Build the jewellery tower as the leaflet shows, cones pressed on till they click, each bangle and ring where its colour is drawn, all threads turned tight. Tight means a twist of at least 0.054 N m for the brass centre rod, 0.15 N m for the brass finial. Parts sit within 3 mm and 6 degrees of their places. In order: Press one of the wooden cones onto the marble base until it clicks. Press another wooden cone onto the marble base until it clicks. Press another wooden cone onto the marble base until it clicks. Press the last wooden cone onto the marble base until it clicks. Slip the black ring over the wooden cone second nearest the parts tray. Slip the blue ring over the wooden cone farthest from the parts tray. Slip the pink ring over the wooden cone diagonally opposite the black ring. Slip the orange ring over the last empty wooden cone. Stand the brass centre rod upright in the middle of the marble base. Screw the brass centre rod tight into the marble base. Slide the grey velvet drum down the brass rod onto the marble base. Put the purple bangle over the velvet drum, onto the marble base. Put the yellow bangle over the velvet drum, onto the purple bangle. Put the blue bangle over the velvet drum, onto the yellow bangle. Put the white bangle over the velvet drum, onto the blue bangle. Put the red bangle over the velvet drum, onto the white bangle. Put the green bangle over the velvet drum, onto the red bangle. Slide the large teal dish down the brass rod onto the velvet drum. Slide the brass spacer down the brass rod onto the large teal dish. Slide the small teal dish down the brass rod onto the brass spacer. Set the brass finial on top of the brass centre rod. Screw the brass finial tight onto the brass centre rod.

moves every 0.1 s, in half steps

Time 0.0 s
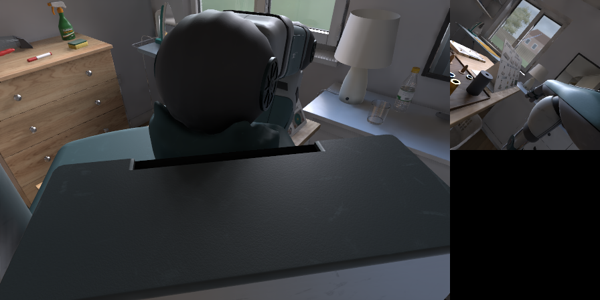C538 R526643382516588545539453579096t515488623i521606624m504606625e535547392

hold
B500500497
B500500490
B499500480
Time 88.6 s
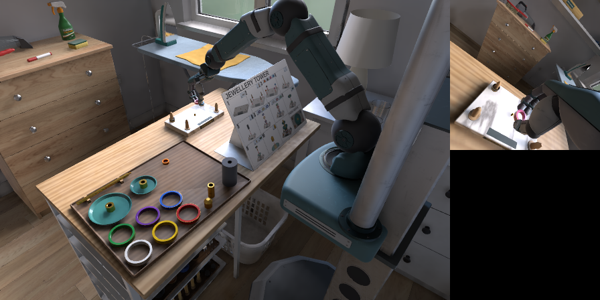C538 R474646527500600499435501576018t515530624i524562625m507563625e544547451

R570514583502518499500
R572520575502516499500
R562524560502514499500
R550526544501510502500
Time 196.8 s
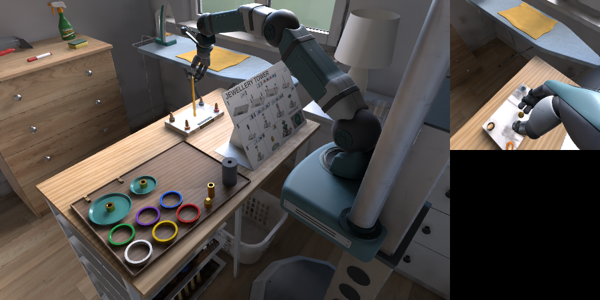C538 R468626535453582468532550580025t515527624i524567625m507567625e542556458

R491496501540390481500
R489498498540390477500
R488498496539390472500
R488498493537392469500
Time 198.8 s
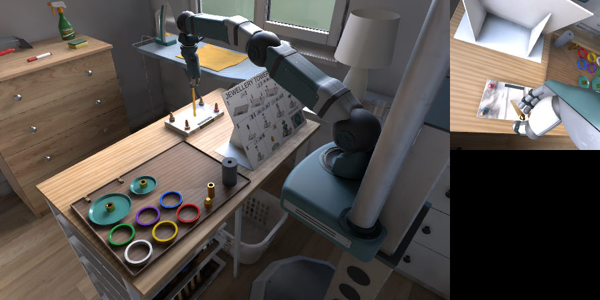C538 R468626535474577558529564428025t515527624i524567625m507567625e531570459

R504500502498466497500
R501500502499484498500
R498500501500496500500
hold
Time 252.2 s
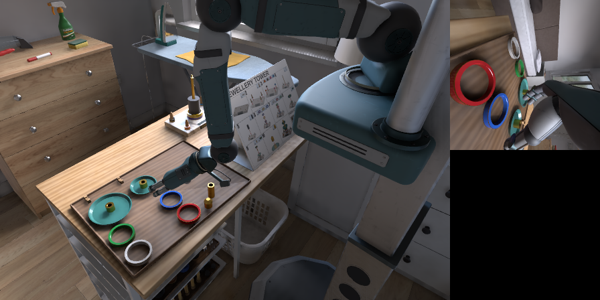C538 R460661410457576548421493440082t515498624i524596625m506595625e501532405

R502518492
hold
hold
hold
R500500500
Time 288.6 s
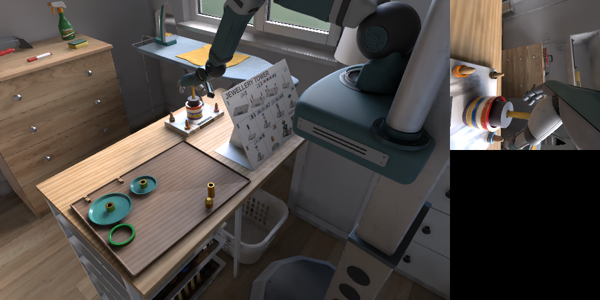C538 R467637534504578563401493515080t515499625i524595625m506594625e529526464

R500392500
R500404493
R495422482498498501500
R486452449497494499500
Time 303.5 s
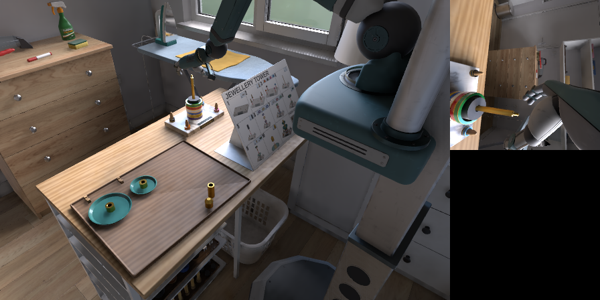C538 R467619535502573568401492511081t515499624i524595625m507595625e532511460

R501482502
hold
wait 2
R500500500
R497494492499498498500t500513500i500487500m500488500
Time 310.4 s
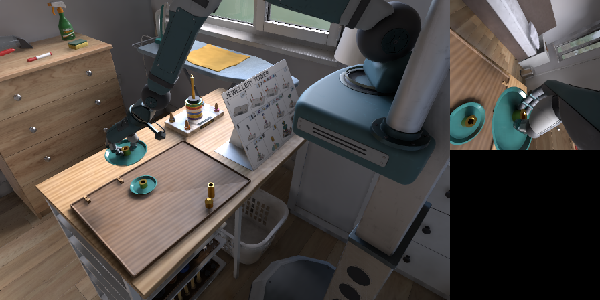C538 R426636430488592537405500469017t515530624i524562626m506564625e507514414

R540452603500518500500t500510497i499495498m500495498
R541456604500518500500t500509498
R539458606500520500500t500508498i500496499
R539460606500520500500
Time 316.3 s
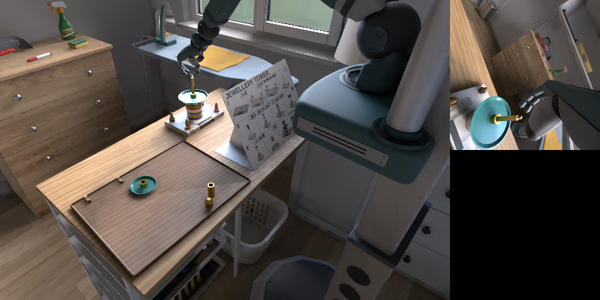C538 R468617528513594531408500538032t515523625i524571626m507571625e533507459

R522494393497492499500
R524504385498490501500
R524512385498488501500
R524516385497488499500
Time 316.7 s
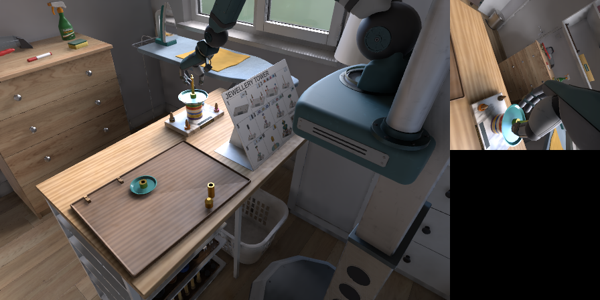C538 R473618505510594532405499531032t515523625i524571626m507571625e534495450

R521518384497488499500
R521520384497486499500
R522524383497486499500
R522526386497484499500
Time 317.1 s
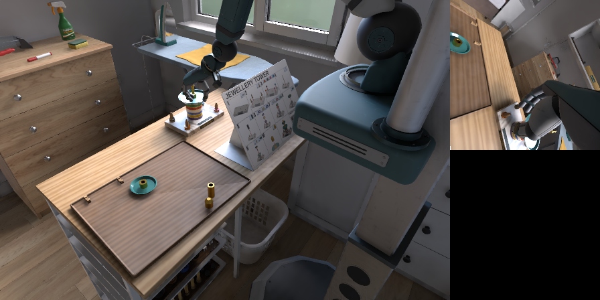C538 R479622481507595531402500522032t515523625i524571626m507571625e532490443

R522528386497484499500
R522528386497482499500
R522530386497482499500
R520534387498480501500
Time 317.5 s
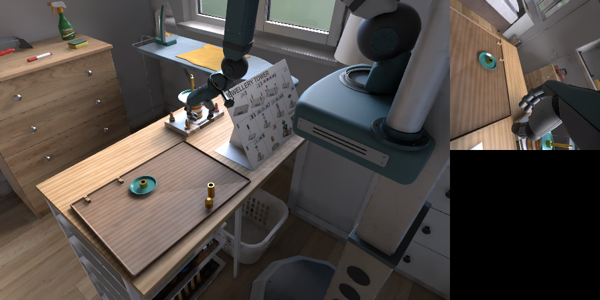C538 R484628458503595531400500509032t515523625i524571626m507571625e527490435

R520538387498478501500
R520540387497478499500
R520544390497476499500
R521550392497476499500
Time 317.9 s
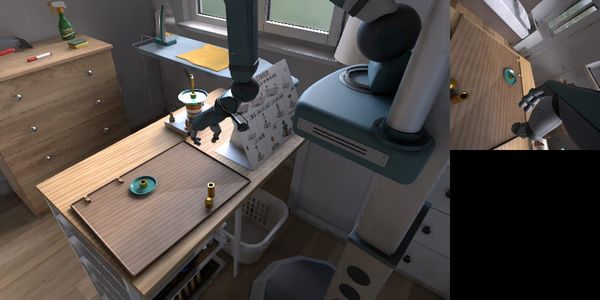C538 R488637436498595531400500493032t515523625i524571626m507571625e519496426

R521556396498476501500
R518562403498476501500
R516566421497480499500
R511562443497486499500
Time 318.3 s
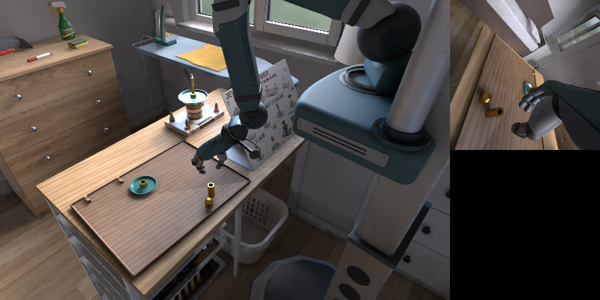C538 R492650418494595529402500478032t515523625i524571626m507571625e509510416

R506546468498492501500
R502530484
hold
R501504497
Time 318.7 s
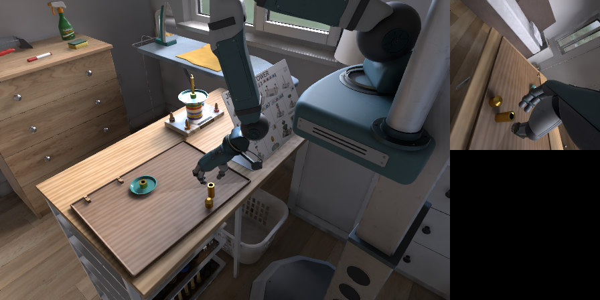C538 R492655415493595529403500476032t515523625i524571626m507571625e505517413

hold
hold
R498514501
R497528499
R497538499
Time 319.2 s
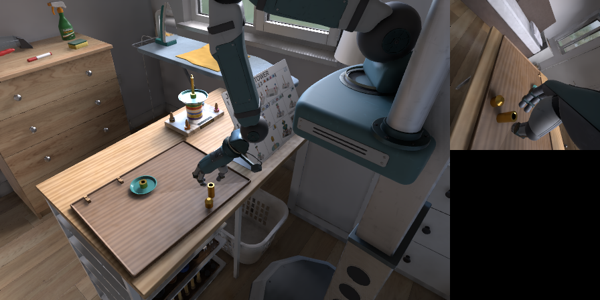C538 R492658415493596529403500476032t515523625i524571626m507571625e504520413

R500540500
R500534500
R500522500
R500510500
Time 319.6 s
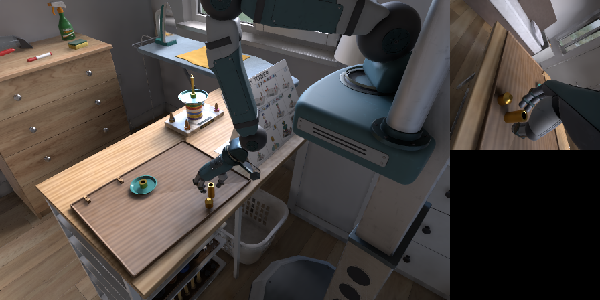C538 R492665415493596529403500476032t515523625i524571626m507571625e503528413

R500504500
hold
hold
Rt500506500i499494500m500494500
Rm500489500
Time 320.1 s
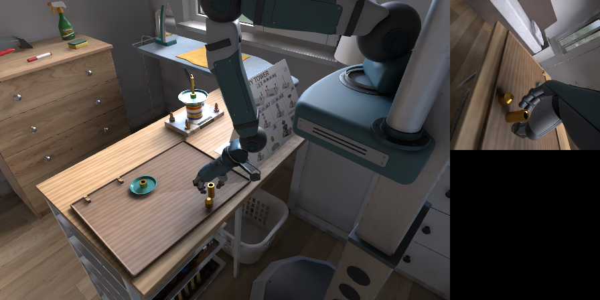C538 R492665415493596529403500476030t515524625i524570626m507570625e503528413

Rt500506500i500494500m500495500
Rt500505500i500494500m500495500
Rt500504500
Rt500504499i500498499m499497499
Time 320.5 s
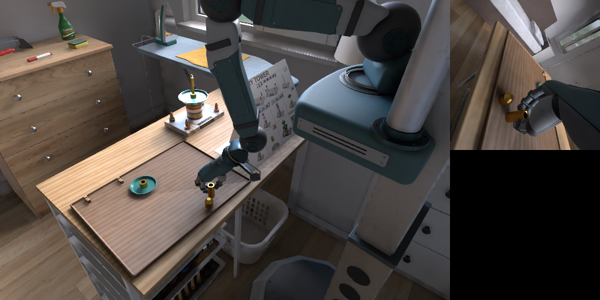C538 R492665415493596529403500476017t515530625i524562626m507562626e503528413

Rt501510497i499496498m499495498
R502500499t502515494i499493497m499492496
R502496499t501515495m500493497
R500478500t501515495i499492497m500493497
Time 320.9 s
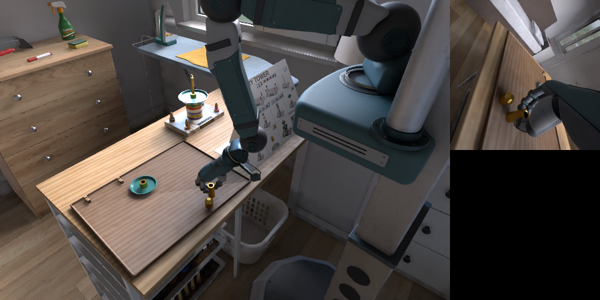C538 R492665415493596529403500476013t516533624i524562625m506561625e503528413

R498456504t501515495i498491497m500492497
R497430518502504499500
R494412535500510500500
R488408555500516500500
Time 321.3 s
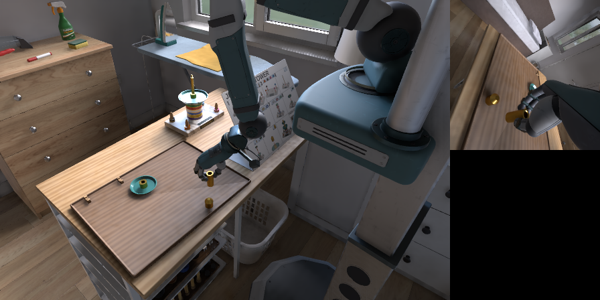C538 R491652418493595529402500479013t515533624i524562625m506560625e507514415

R486414571500518500500
R485422584501522497500
R483430592500522500500
R480436598500524500500
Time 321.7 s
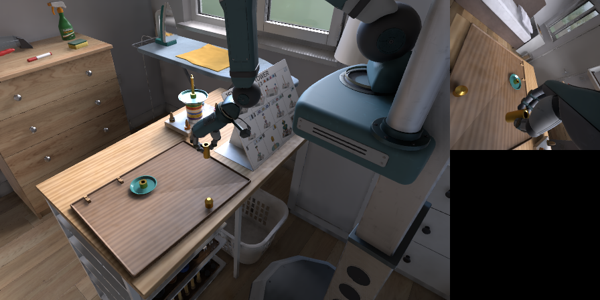C538 R488636434498596529400500493013t515533624i524562625m506560625e518496424

R481442603500522500500
R480446606502522499500
R481450607500522500500
R481452607500520500500
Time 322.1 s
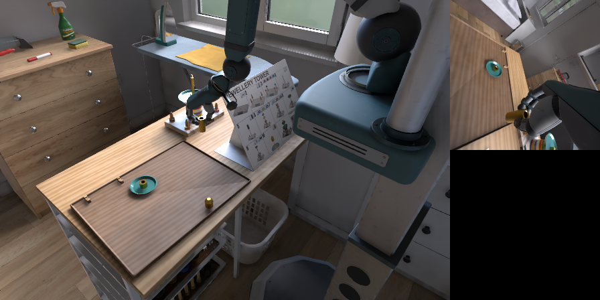C538 R483625455503596529400500509013t515533624i524562625m506560625e528487432

R480456610500520500500
R480460610502518499500
R480460610503516501500
R480464610501516502500
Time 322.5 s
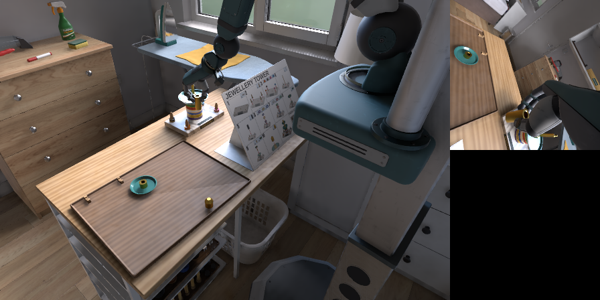C538 R478616477507596529403501522013t515533624i524562625m506560625e535485438

R482466612500516500500
R480470613500516500500
R480472613501514502500t500515495
R480474613501512502500
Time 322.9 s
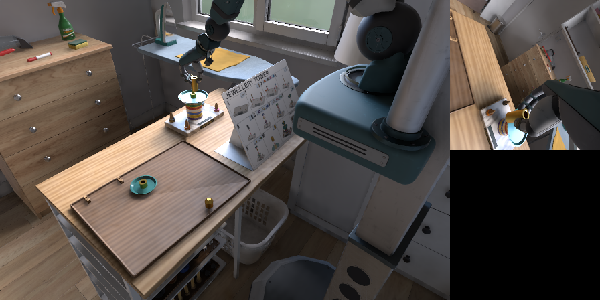C538 R474610500510596527406501533013t515533624i524562625m506560625e537488445

R480476613503512501500
R480482613500512500500
R480488610500510500500
R482496597503508501500
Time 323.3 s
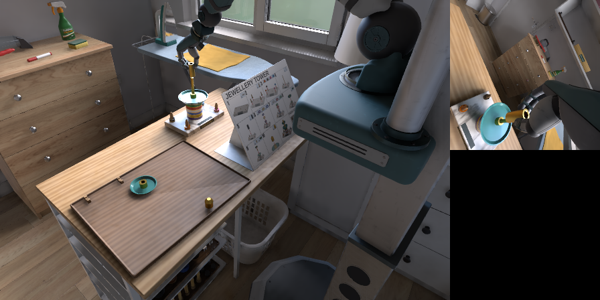C538 R469606523513596526409501541013t515533624i524562625m506560625e536496453

R486504578503506501500
R491510549501504502500
R496512524
R500510507
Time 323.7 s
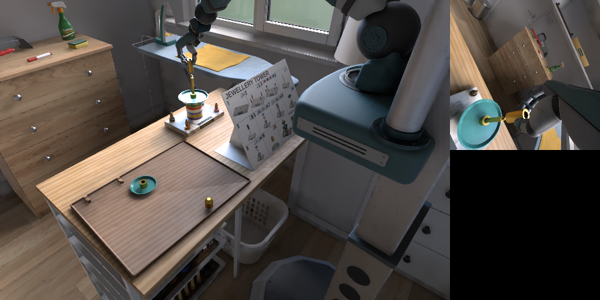C538 R467608534514596526410501544013t515533624i524562625m506560625e535504459

hold
hold
hold
R503510501500504504500
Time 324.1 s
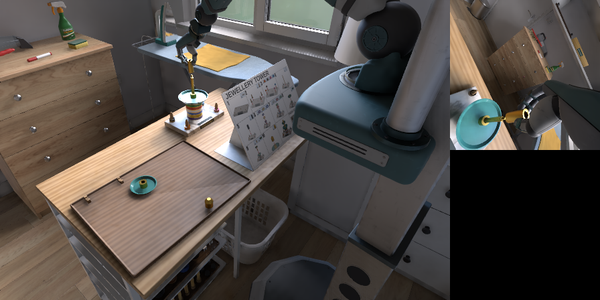C538 R467608535513596526410500544013t515533624i524562625m506560625e535504459

R506520501500508507500
R506526501499506506500
R502524499
R500524500
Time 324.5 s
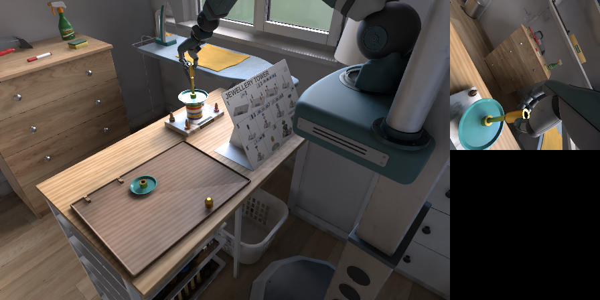C538 R467613535511596526412498548013t515533624i524562625m506560625e534507460

R500526500
R500538500
R500550500
R500564500
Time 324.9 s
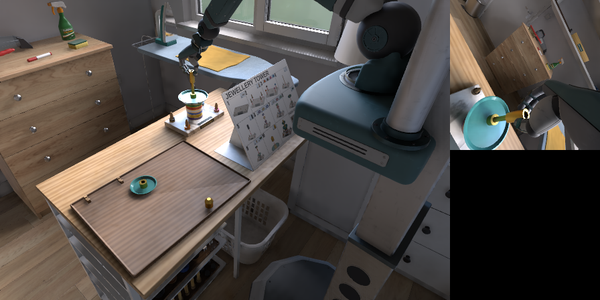C538 R467621535511596525412498548013t515533624i524562625m506560625e533512462

R500566500
R500552500
R501532497
R499514498
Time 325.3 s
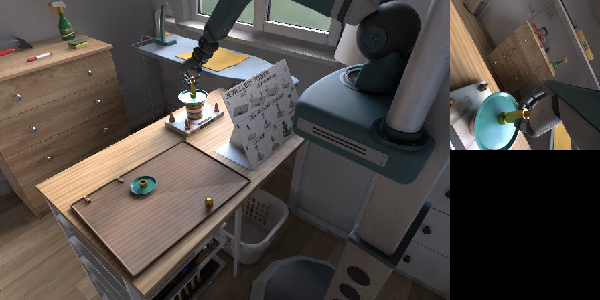C538 R467632535511596525412498547013t515533624i524562625m506560625e531520464

hold
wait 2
Rt500508498i499496499m500496498
Rt501500500i500499500m500499500
Rt500498500i500502500m500502500
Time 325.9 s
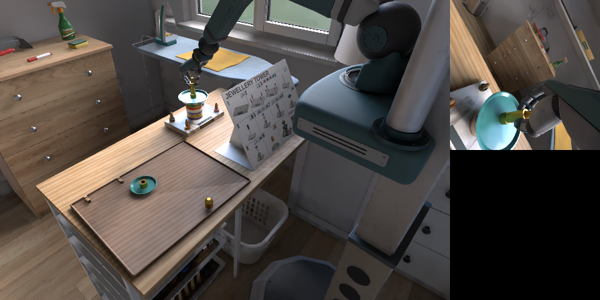C538 R467633535511596526412497547015t515532624i523562625m507561625e531520464

Rt500496500i500504500m500504500
Rt500492500i500509500m500510500
Rt500492500m500510500
Rt500495500i500505500m500506500
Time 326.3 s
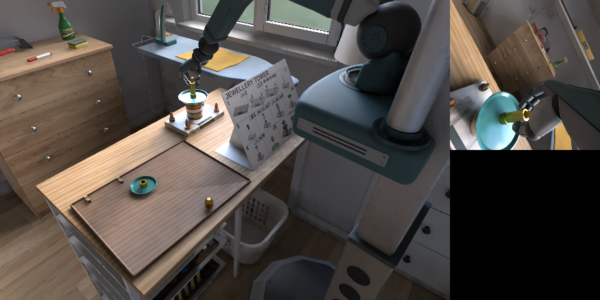C538 R467633535511596526412497547030t515524624i524570625m507569625e531520464

Ri500501500
R503488501
R501470502
R500448500
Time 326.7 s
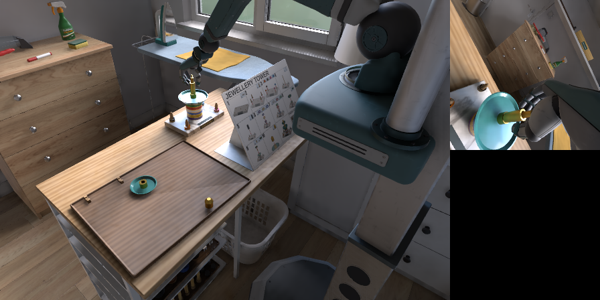C538 R467630535511596526412497547033t515523624i524571625m507571625e531518463

R500430496
R493434474498500501500
R481458441495498503500
R473486413492496503500
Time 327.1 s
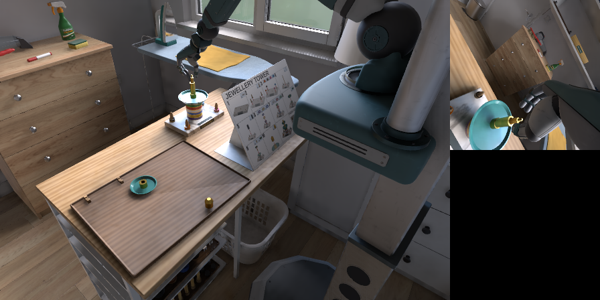C538 R466618529509596525412497547033t515523624i524571625m507571625e533507459

R467502397492494503500
R467512393492492503500
R466516391492492503500
R464520392492492503500
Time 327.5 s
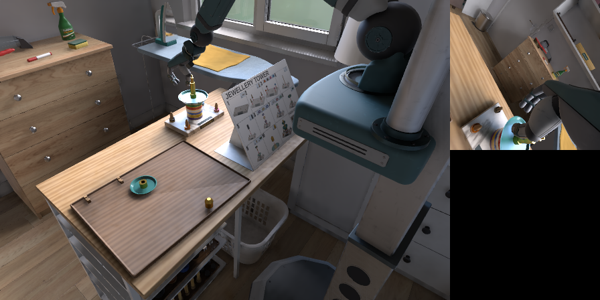C538 R459620507506598520409497542033t515523624i524571625m507571625e529502451

R464524392492492503500
R466528391492490503500
R466528391492490503500
R466530391492490503500
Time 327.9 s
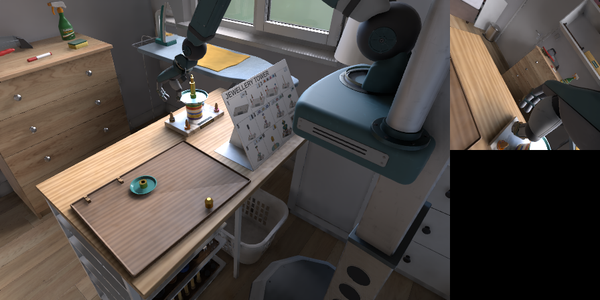C538 R452625485503599515407497536033t515523624i524571625m507571625e523502443

R465532394492490503500
R465536394492490503500
R465538394491490501500
R466542396491490501500
